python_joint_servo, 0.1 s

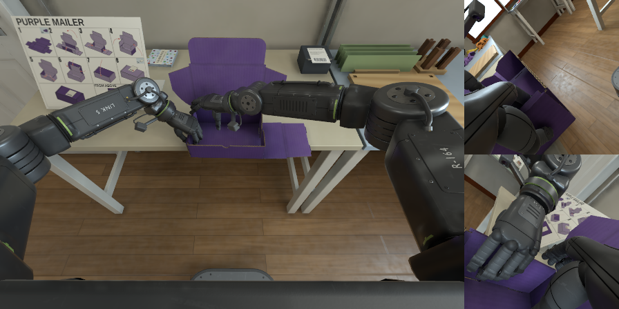R joints 83 19 -105 78 99 -15 -14, 583 87 902, 15 31 -94, 40 85 35, 81, tips 13 -10 104, 17 89 104, 3 89 106, -10 89 102, -24 88 86. L joints 69 40 -82 78 -68 65 108, 526 137 855, 0 -2 -100, 15 99 -2, 3, tips 14 -35 102, 18 -51 105, 4 -50 104, -10 -49 101, -23 -50 92. Torso joints 714. Base. Head 0 55. Camera 126 1 1372, 56 0 -83, 0 -100 0
right.servo_j([1.442, 0.329, -1.828, 1.363, 1.724, -0.261, -0.245])
right.gripper.move(0.081)
right.move_thumb(0.013, -0.010, 0.104)
right.move_index(0.017, 0.089, 0.104)
right.move_middle(0.003, 0.089, 0.106)
right.move_ring(-0.010, 0.089, 0.102)
right.move_little(-0.024, 0.088, 0.086)
left.servo_j([1.200, 0.703, -1.438, 1.363, -1.192, 1.130, 1.885])
left.gripper.move(0.003)
left.move_thumb(0.014, -0.035, 0.102)
left.move_index(0.018, -0.051, 0.105)
left.move_middle(0.004, -0.050, 0.104)
left.move_ring(-0.010, -0.049, 0.101)
left.move_little(-0.023, -0.050, 0.092)
torso.move(0.714)
base.move(0.000, 0.000, 0.000)
head.move(0.003, 0.968)

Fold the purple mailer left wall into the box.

right.servo_j([1.423, 0.323, -1.818, 1.349, 1.732, -0.267, -0.274])
right.move_index(0.017, 0.088, 0.104)
left.servo_j([1.200, 0.702, -1.439, 1.361, -1.194, 1.130, 1.885])
left.gripper.move(0.000)
left.move_thumb(0.015, -0.057, 0.090)
left.move_index(0.017, -0.036, 0.099)
left.move_middle(0.004, -0.044, 0.101)
left.move_ring(-0.010, -0.048, 0.101)
